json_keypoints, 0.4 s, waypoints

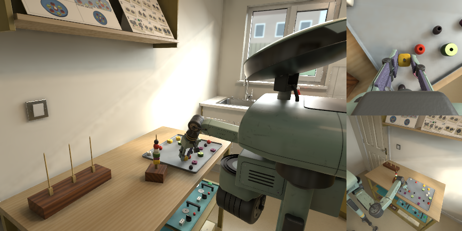R 623 -398 45, 35 -23 -91, -55 -84 0, 30. Base. Camera 128 550 574, 50 -82 -27, -85 -52 1
{"arm": {"points": [580.4, -370.3, 153.3, 636.7, -377.1, 44.6, 609.2, -419.0, 44.6]}, "base": [0.0, 0.0, 0.000]}

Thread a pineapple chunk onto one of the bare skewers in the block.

{"arm": {"points": [586.0, -360.8, 247.4, 640.9, -369.1, 138.4, 613.8, -409.0, 138.4]}, "base": [0.0, -0.1, 0.000]}
